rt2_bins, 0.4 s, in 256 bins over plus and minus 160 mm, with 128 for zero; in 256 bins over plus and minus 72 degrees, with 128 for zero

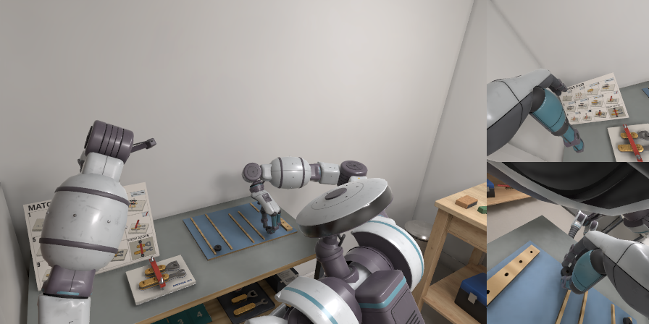R 597 -251 51, 0 1 -100, -99 15 0, 20, tips 22 36 153, 34 77 155, 9 76 154. L 659 397 449, 24 -8 -97, -97 -4 -24, 119, tips 22 14 152, 30 -130 154, 6 -130 154. Base. Camera -164 690 884, 64 -65 -40, -70 -71 3

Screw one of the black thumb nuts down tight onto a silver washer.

0 129 130 156 128 128 125 243 128 128 128 128 128 128 128 128 128 128 128 128 128 128 128 0 128 128 128 128 128 128 128 128 128 128 128 128
